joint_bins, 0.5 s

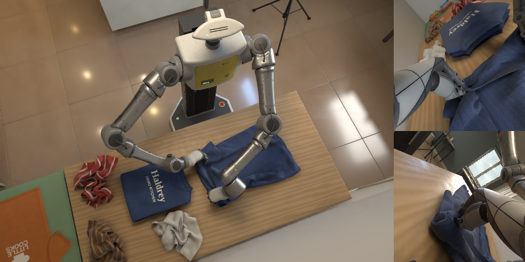R joints 47 70 -93 106 -24 29 41, 443 -178 839, 21 37 -90, -36 89 28, 0, tips 17 41 135, 24 55 136, 7 53 136, -11 51 132. L joints 70 5 -70 58 84 -55 -32, 650 -177 839, -1 9 -100, 0 100 9, 0, tips 17 -42 135, 26 -54 136, 7 -54 136, -11 -51 132. Torso joints 770. Base. Camera 799 -340 2459, -31 11 -94, 33 94 0

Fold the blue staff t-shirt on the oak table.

127 126 127 126 127 128 127 0 128 128 128 128 128 128 128 128 128 128 128 128 126 127 128 127 127 130 127 1 128 128 128 128 128 128 128 128 128 128 128 128 128 128 128 128
